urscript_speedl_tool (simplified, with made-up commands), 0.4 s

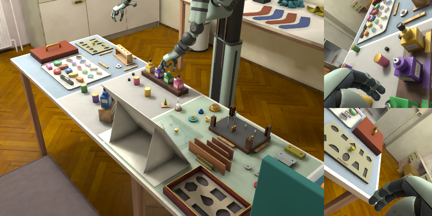R -302 826 2327, -9 100 -2, -93 -9 -34, 24, tips 12 21 105, 20 57 106, 5 58 106, -8 34 55. L 38 844 1622, 0 100 0, 100 0 4, 35, tips 13 -16 105, 20 -63 105, 5 -63 105, -9 -34 55. Base. Camera 942, 0 56 83, 100 0 0

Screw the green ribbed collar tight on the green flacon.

right: speedl(in_tool([0.000, 0.000, 0.000, 0.00, 0.00, 0.00]), a=5)
right: rq_move(177)
right: set_thumb([0.000, 0.000, 0.000])
right: set_index([0.000, 0.000, 0.000])
right: set_middle([0.000, 0.000, 0.000])
right: set_ring([0.000, 0.000, 0.000])
left: speedl(in_tool([-0.001, -0.001, 0.038, 0.00, 0.00, 0.00]), a=5)
left: rq_move(146)
left: set_thumb([0.000, 0.000, 0.000])
left: set_index([0.000, 0.000, 0.000])
left: set_middle([0.000, 0.000, 0.000])
left: set_ring([0.000, 0.000, 0.000])
set_base([0.000, 0.000, 0.000])
